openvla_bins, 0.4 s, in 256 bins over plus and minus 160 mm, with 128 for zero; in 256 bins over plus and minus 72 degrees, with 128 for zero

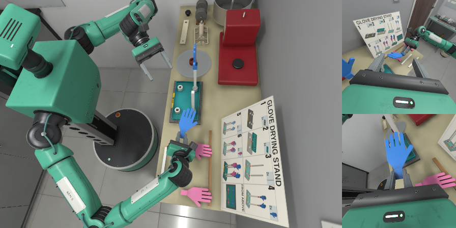R 50 99 799, 9 -55 83, 94 32 11, 21. L -42 -166 690, 53 84 8, -84 54 -12, 81. Base. Camera 1739, -13 -39 -91

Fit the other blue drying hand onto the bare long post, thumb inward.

121 82 111 154 123 90 1 128 133 127 128 130 129 188 128 128 128
